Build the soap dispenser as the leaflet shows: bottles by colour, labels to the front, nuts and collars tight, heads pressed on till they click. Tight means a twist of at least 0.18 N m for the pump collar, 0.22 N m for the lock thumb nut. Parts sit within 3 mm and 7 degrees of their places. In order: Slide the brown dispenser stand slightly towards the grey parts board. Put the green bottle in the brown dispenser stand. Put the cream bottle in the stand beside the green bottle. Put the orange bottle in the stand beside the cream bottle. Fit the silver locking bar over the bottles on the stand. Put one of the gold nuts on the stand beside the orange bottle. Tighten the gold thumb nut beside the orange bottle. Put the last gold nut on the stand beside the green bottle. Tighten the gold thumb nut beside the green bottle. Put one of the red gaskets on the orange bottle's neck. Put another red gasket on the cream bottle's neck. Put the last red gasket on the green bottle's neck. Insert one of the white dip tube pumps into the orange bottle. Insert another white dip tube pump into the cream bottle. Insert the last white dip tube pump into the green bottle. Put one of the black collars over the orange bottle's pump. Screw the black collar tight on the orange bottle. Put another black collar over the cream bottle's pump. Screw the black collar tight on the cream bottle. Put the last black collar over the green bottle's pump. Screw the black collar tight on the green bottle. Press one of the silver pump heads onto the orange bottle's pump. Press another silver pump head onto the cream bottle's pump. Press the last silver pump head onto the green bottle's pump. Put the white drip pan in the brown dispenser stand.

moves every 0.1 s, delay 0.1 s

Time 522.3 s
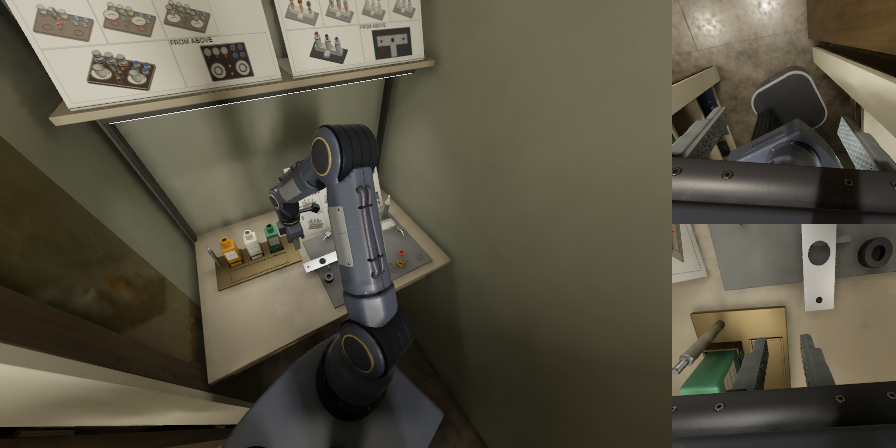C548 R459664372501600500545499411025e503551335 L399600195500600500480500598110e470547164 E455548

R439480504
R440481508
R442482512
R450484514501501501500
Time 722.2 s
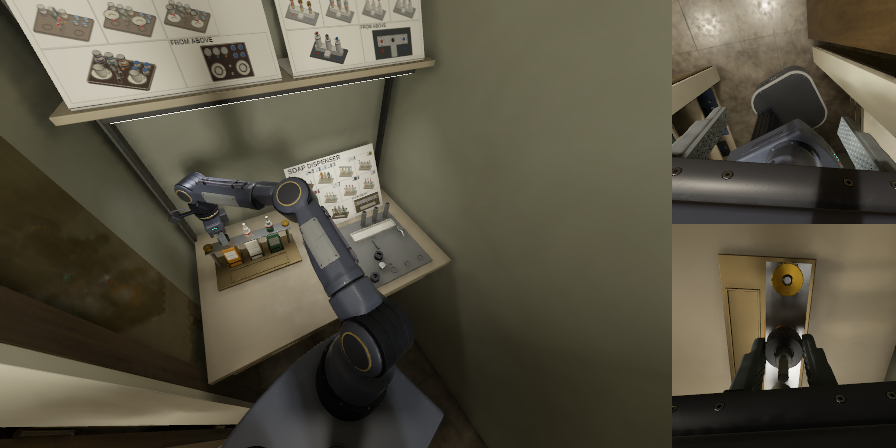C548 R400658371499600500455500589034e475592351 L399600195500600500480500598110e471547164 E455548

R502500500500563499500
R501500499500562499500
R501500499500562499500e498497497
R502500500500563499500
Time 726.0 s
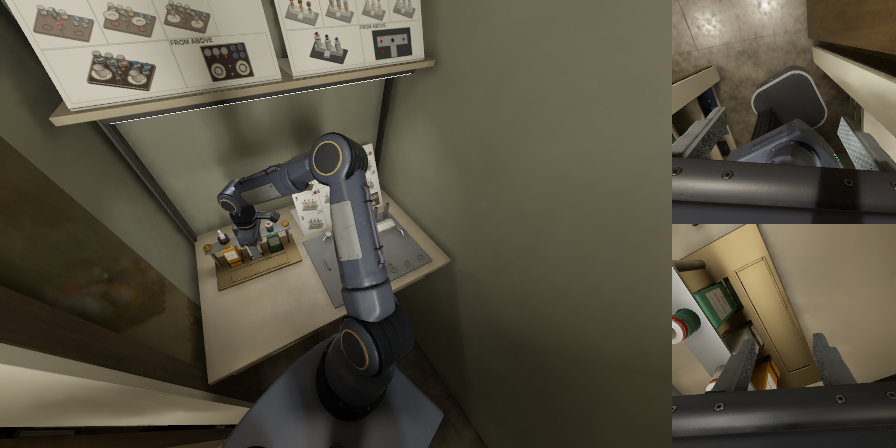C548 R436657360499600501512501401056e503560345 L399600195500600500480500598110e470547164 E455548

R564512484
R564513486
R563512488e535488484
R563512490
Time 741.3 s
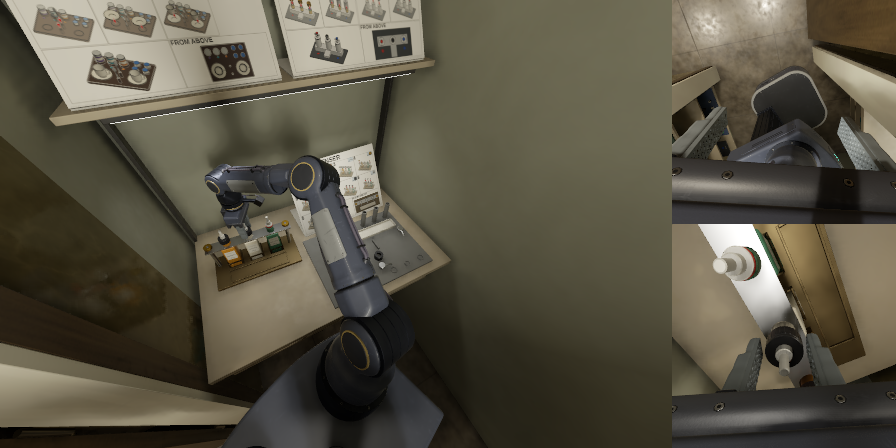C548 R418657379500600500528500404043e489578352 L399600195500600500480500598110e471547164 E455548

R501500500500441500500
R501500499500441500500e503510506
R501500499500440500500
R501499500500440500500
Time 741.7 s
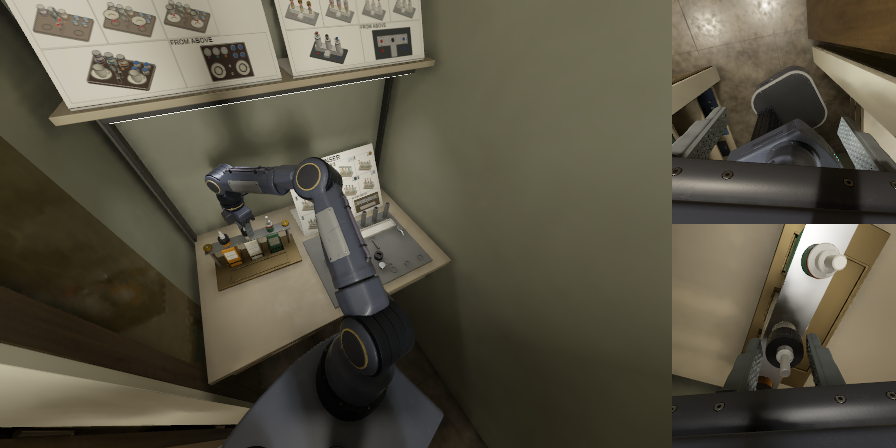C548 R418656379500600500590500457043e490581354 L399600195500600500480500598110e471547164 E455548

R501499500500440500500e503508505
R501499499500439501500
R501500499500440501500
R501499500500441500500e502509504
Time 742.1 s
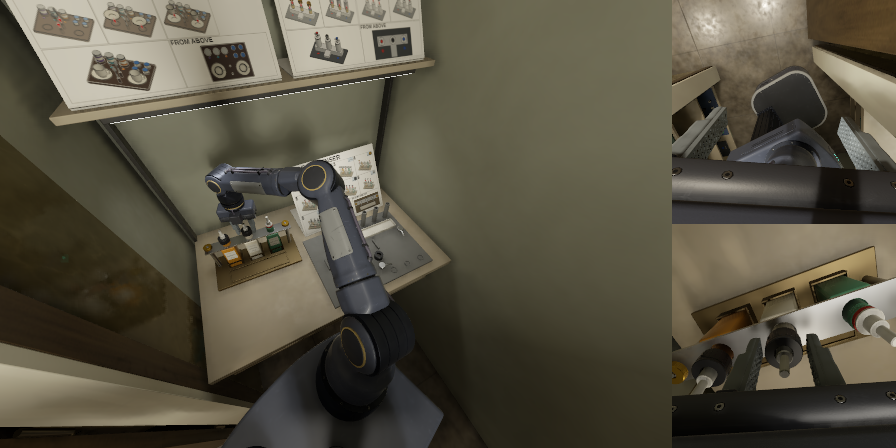C548 R418657379499600500592501540043e492584356 L399600195500600500480500598110e471547164 E455548

R500499499501441500500
R500499499500441500500
R501500499500440500500e502509504
R501500500500439500500
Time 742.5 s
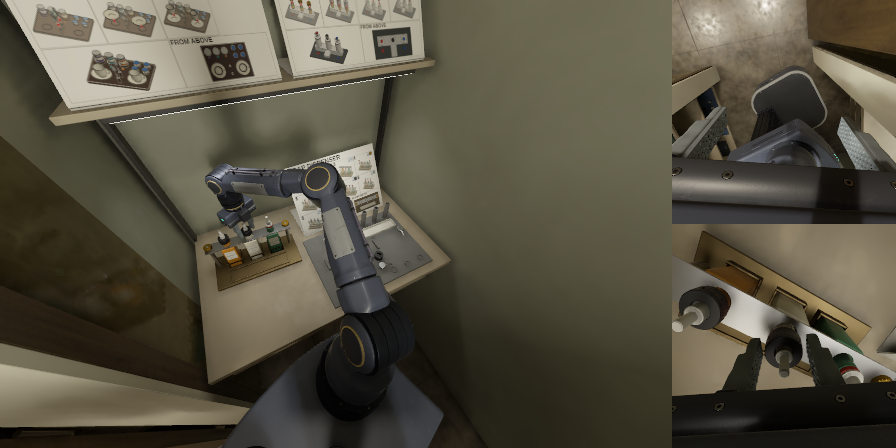C548 R418656379500600500542500591043e492586357 L399600195500600500480500598110e471547164 E455548

R501499500500439500500
R501499499500440500500e501508503
R501499499500440501500
R501500499500440501500
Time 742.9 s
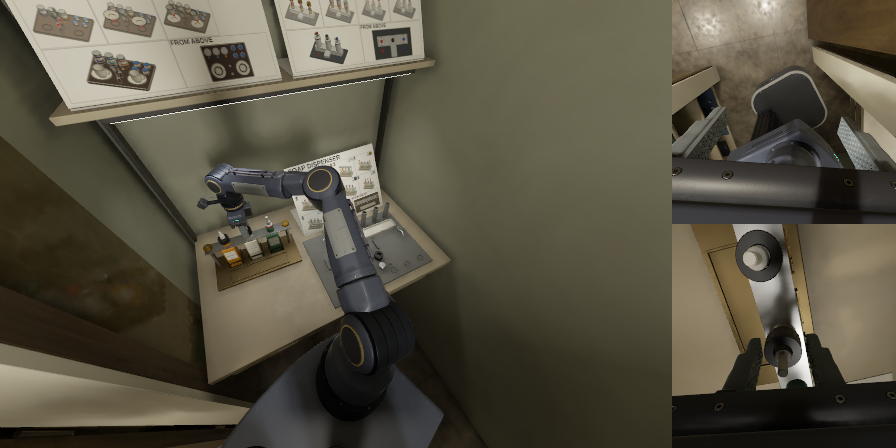C548 R418657379500600500450500586043e493591359 L399600195500600500480500598110e471547164 E455548

R500499500501440500500e501507502
R500499499501439500500
R501499499500440500500
R501499500500447500500e501507502
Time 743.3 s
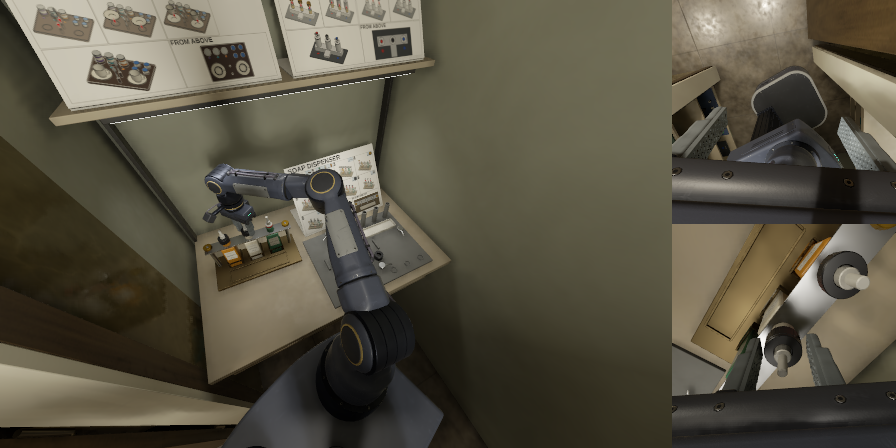C548 R418657379500600500404500529043e493592360 L399600195500600500480500598110e471547164 E455548

R501500500500457500460
R501500500500475500460
R501499499500490500460
hold
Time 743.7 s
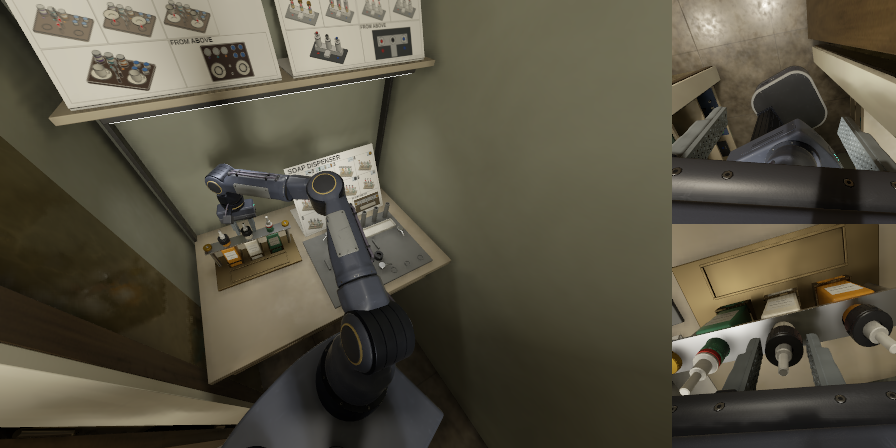C548 R418657379500600500405500470043e494594360 L399600195500600500480500598110e471547164 E455548

R501499499500500501464
hold
hold
R501499499500500500500
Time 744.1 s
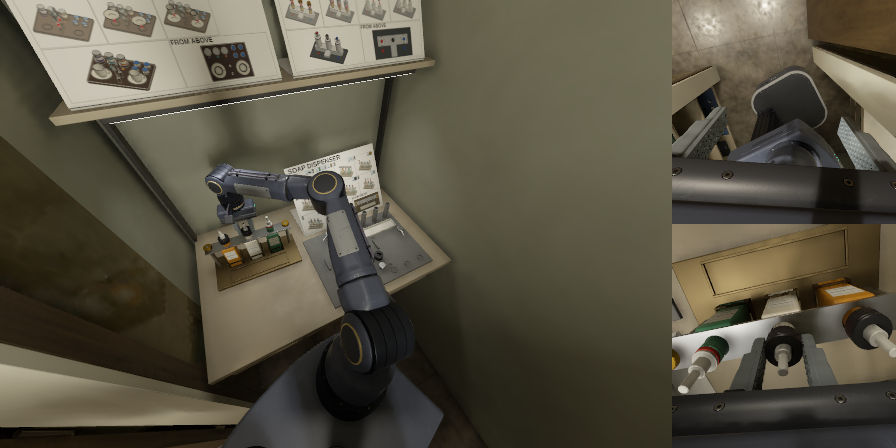C548 R418657379500600501405500468034e494594360 L399600195500600500480500598110e471547164 E455548

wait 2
R501499499500517500500
R501499499500535500500
R501499499500550500500e499497499
R501499499500557500500
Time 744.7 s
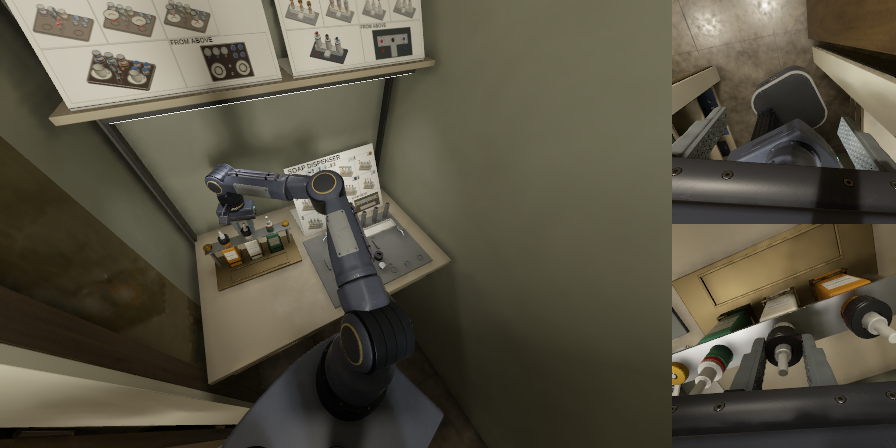C548 R418657379500600501400500491034e494593360 L399600195500600500480500598110e471547164 E455548

R500499499500562500500
R500499499500561500500e498494497
R500500500500563500500
R500500500500561500500
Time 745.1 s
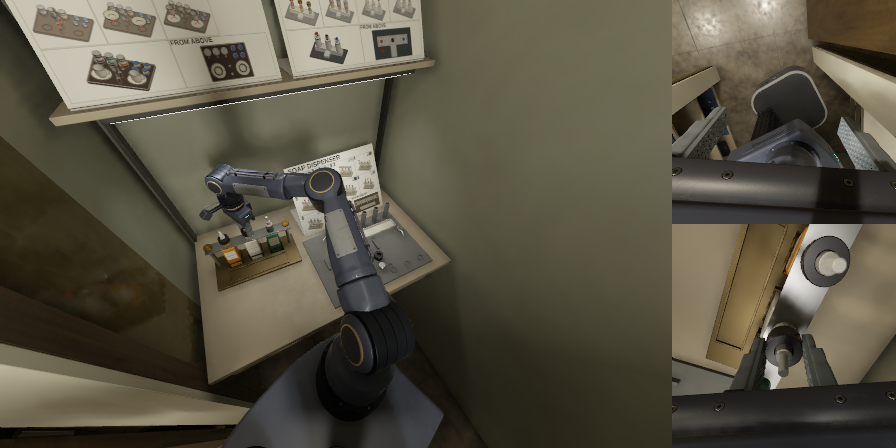C548 R418657379500600500427500568034e493591359 L399600195500600500480500598110e471547164 E455548

R500500500500562500500e498495498
R500500500500562500500
R500500500500563500500
R500500500500563500500e498494497
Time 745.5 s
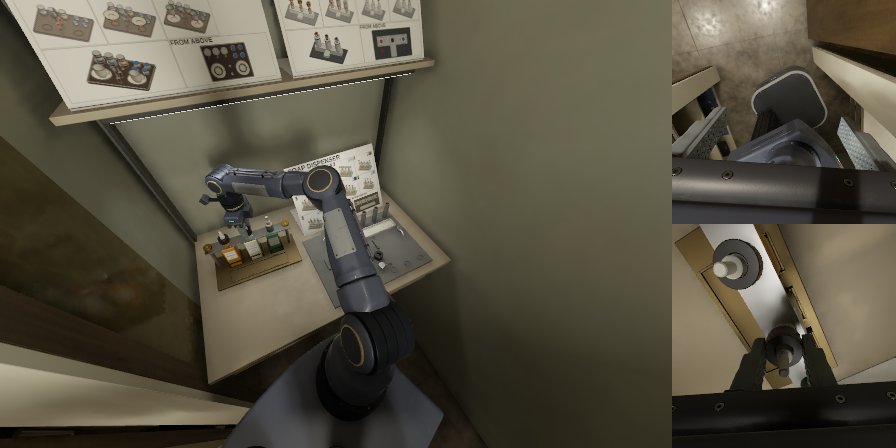C548 R418657379500600500504500600034e492588358 L399600195500600500480500598110e470547164 E455548

R500500500500562500500
R500500500500561500500
R500500501500563500500e497493496
R500500501500563500500
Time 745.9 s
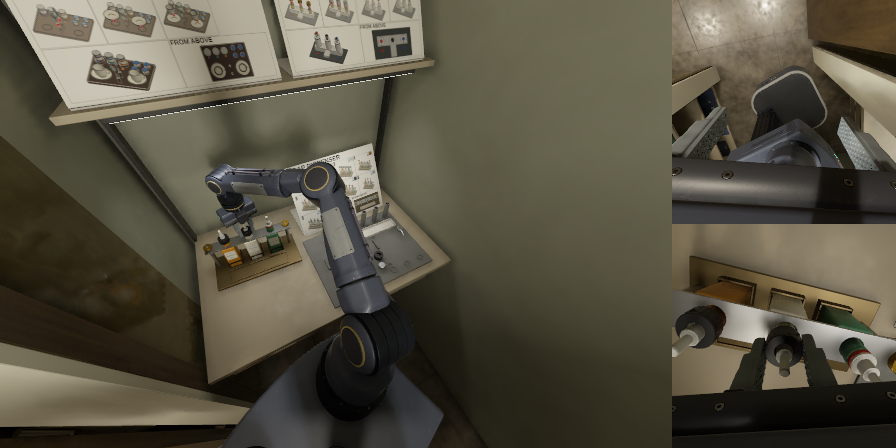C548 R418657379500600500579500561034e491585357 L399600195500600500480500598110e470547164 E455548

R501500501500562500500
R501500501500562500500e497493496
R501500501500561500500
R501500501500561500500
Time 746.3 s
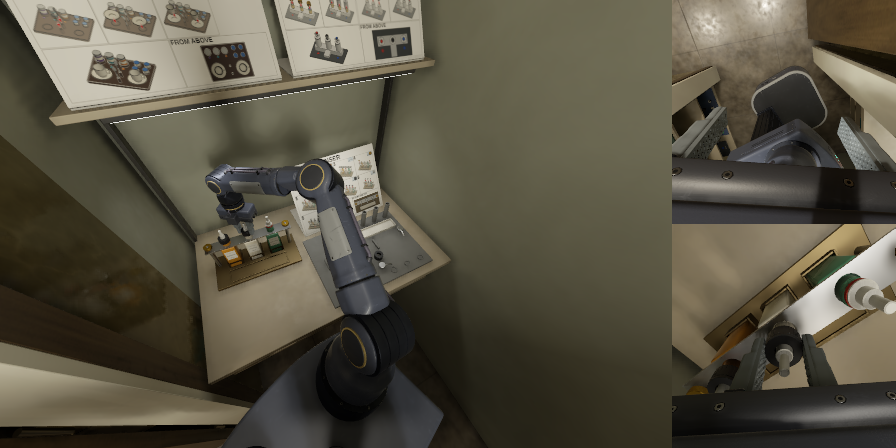C548 R418657379500600500597500477034e490582355 L399600195500600500480500598110e471547164 E455548

R501500501500562500500e496493495
R501500501500561500500
R502500500500555500500
R502500500500544500514e497496497
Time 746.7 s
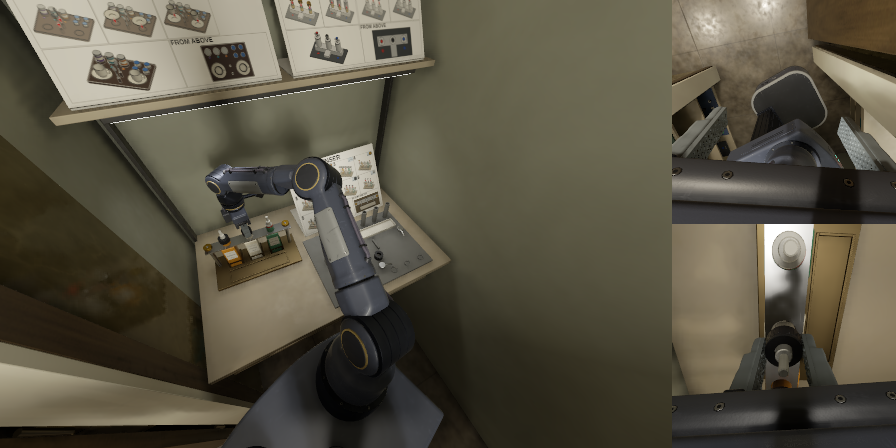C548 R417657379499600500545501411034e489578353 L399600195500600500480500598110e471547164 E455548

R502500500500528499509
hold
hold
hold
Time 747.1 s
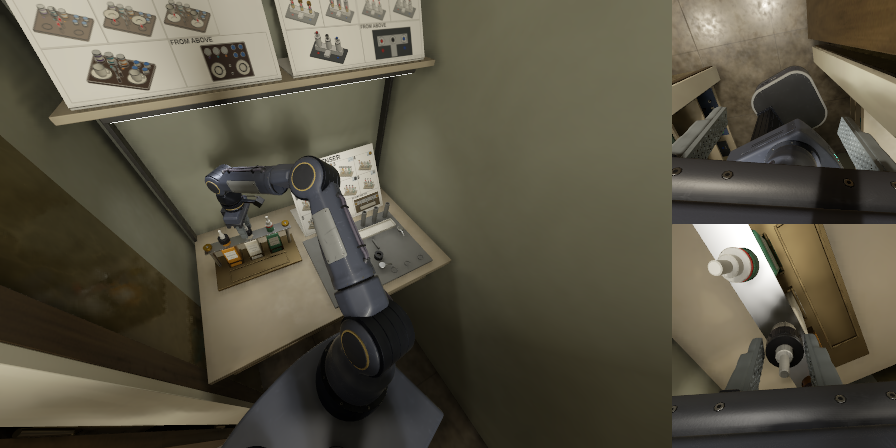C548 R418657379500600501504501400048e488577351 L399600195500600500480500598110e471547164 E455548

hold
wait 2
R500499500500500501505
hold
R501499499
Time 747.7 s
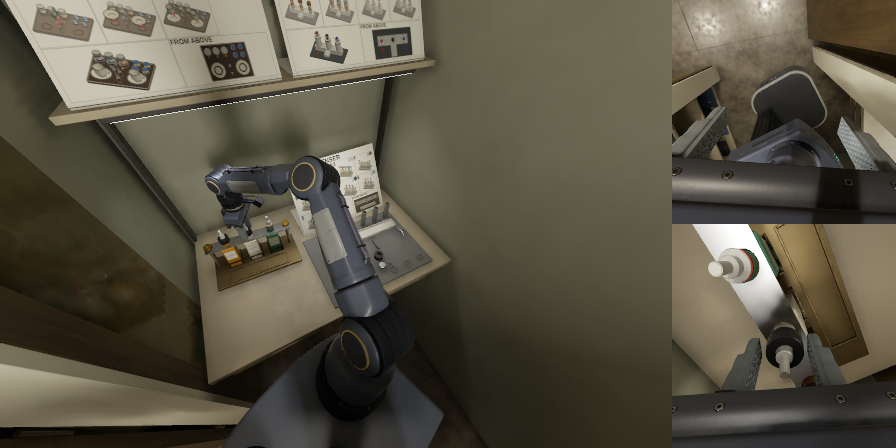C548 R418657379500600500505500400043e488577351 L399600195500600500480500598110e471547164 E455548

hold
hold
hold
R501499500500483500500
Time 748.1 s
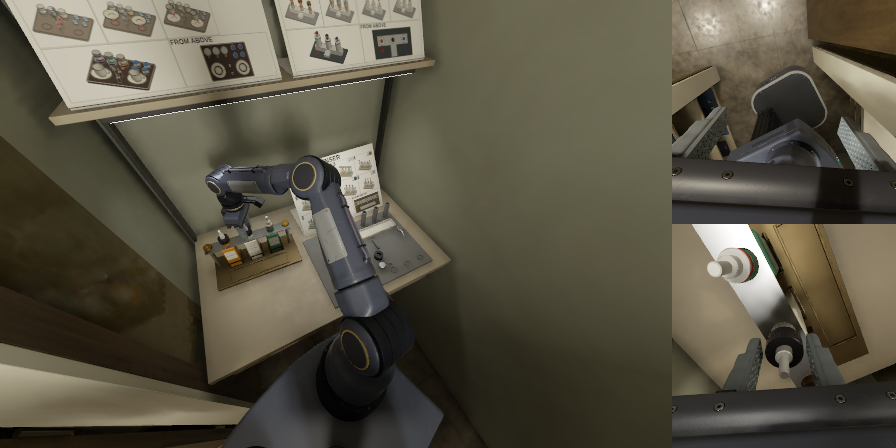C548 R418657379499600500504500400043e488577351 L399600195500600500480500598110e471547164 E455548

R501499500500465500500
R501499500500450500500
R501500499500444500500e504509507
R501500499500439500500
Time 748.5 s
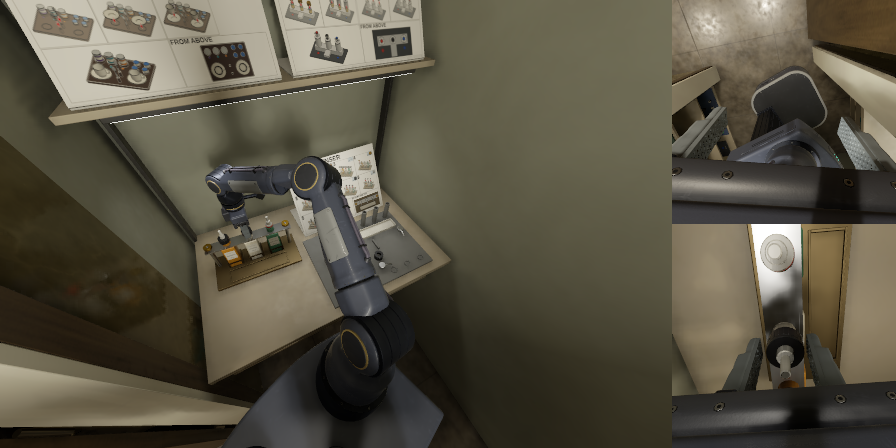C548 R418657379499600500553500415043e489578352 L399600195500600500480500598110e471547164 E455548

R501500499500437500500
R500499499500437500500e503509505
R501499500500438500500
R501499500500438500500
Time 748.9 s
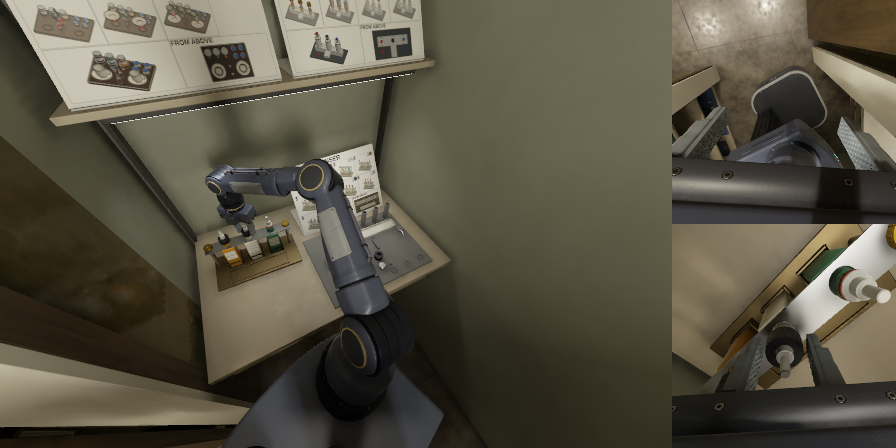C548 R418657379500600500600500497043e491583355 L399600195500600500480500598110e471547164 E455548

R501499500500438501500e504510505
R501499499500438500500
R501500499500438500500
R500499499500438500500e502508504
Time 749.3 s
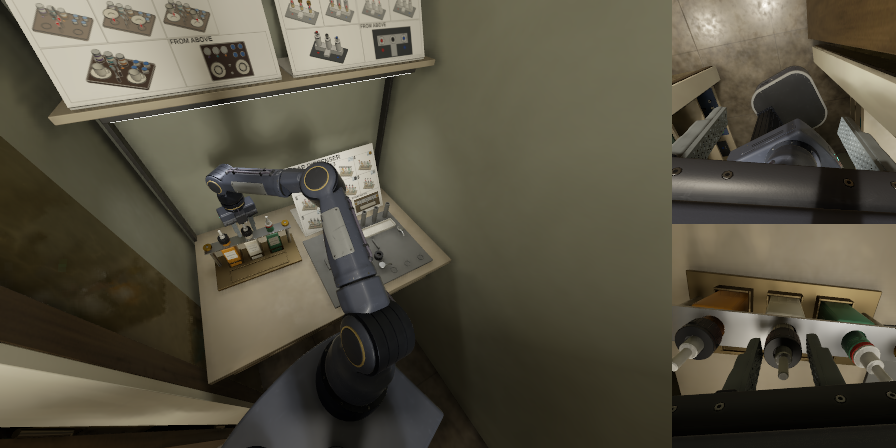C548 R418657379500600500574500568043e492585357 L399600195500600500480500598110e471547164 E455548

R501500500500438500500
R501499500500438501500
R501499499500438500500e502508503
R501499499500437500500
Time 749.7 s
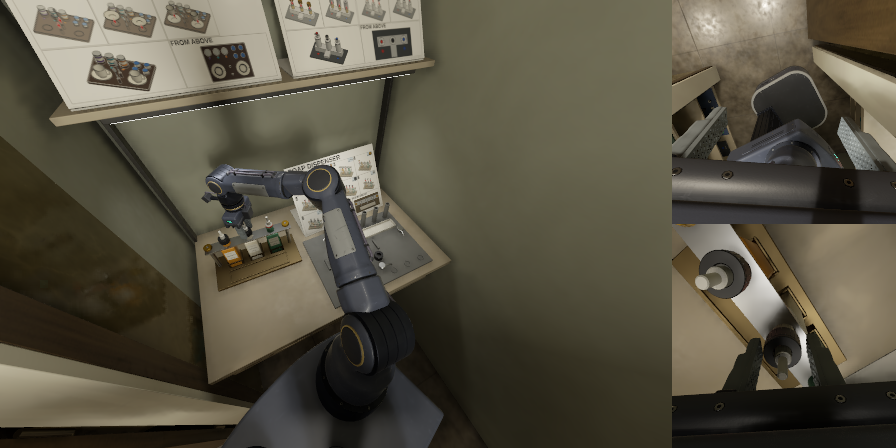C548 R418657379500600500496500600043e493588358 L399600195500600500480500598110e471547164 E455548

R501500500500437500500
R501499500500438501500e502508503
R501499499500438501500
R501500499501438501500
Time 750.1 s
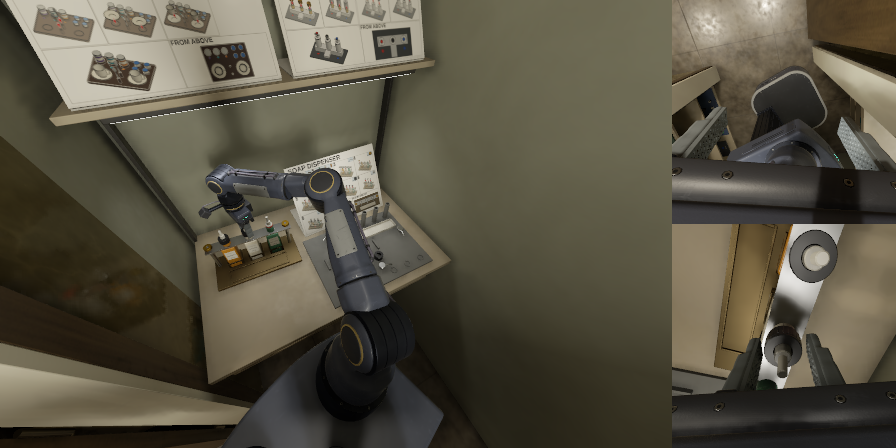C548 R418657379500600500420500560043e493591359 L399600195500600500480500598110e471547164 E455548

R500499499501439500500e500507502
R500499499500445500500
R501499500500455500460
R501500500500473500460
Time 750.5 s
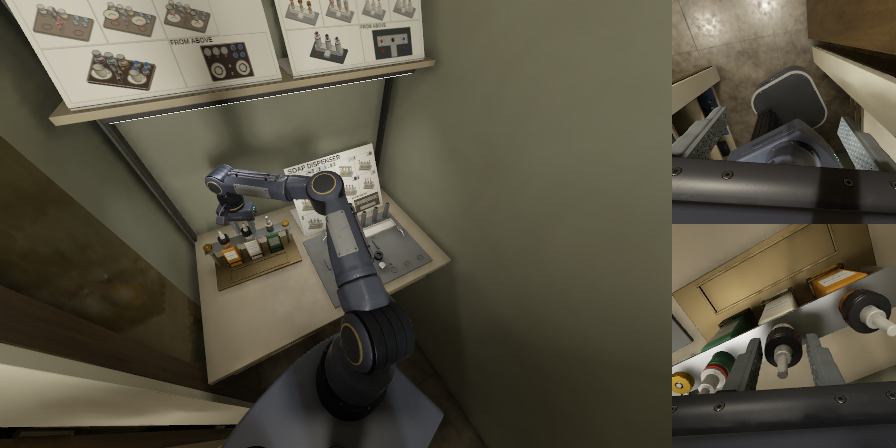C548 R418657379500600500401500484043e494594360 L399600195500600500480500598110e471547164 E455548

R501499499500489500460
R500499499500498500461
hold
hold
hold
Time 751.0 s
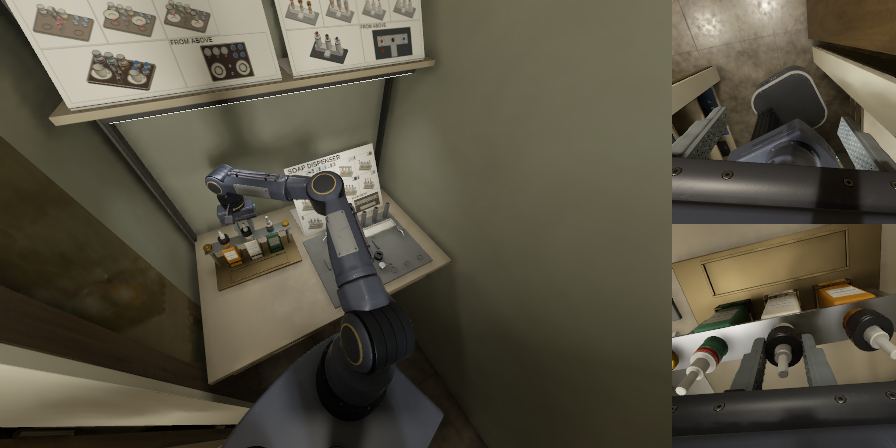C548 R418657379500600500405500468034e494594360 L399600195500600500480500598110e471547164 E455548

hold
R501499499500517500500
R501499499500535500500e500497499
R501499499500550500500
R501499499500558500500e500497499
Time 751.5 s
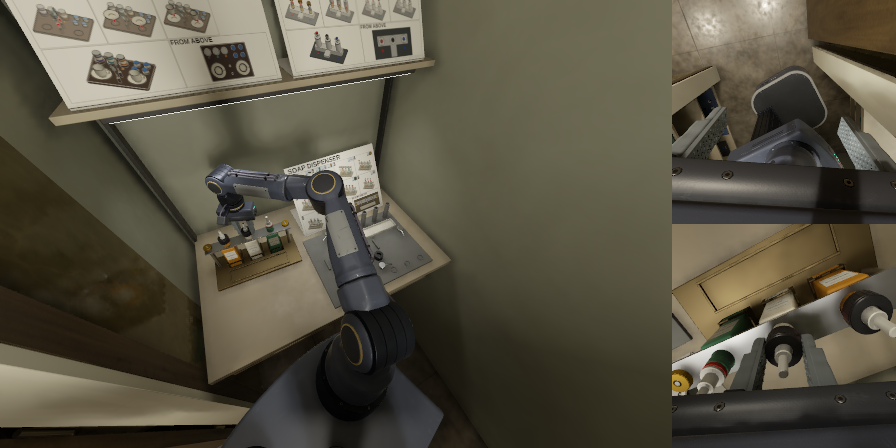C548 R418657379500600500400500499034e493594360 L399600195500600500480500598110e471547164 E455548

R501499499500561500500
R501499499500562500500
R500499499500562500500e498495498
R500499499500562500500
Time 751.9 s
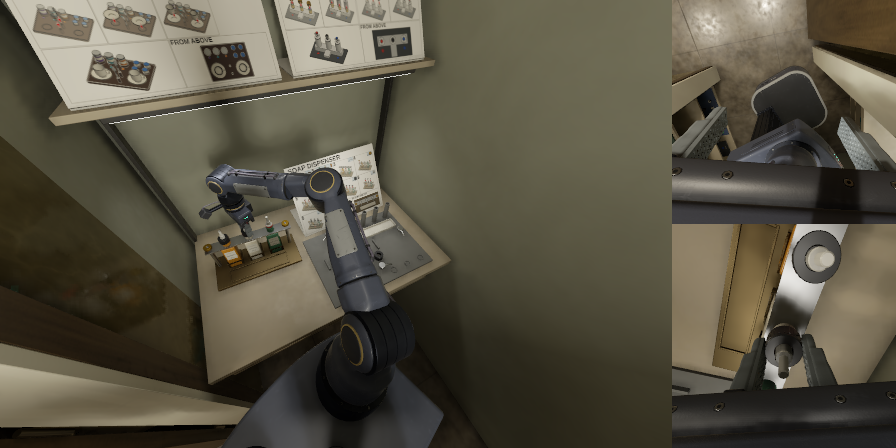C548 R418657379500600500433500575034e493591359 L399600195500600500480500598110e471547164 E455548

R500499500500563500500
R500500500500562500500e497493497
R500500500500563500500
R500500500500562500500e497494497
